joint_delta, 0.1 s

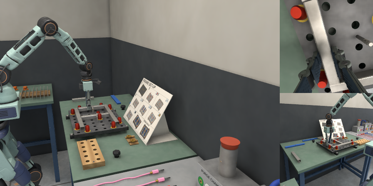R joints -1 43 18 102 -20 38 33, 511 129 872, 0 0 -100, -5 -100 0, 24. Torso joints 390. Base. Camera 215 -1489 1454, 37 88 -29, 92 -39 -1

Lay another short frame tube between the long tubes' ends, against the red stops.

R498505497500498493502476
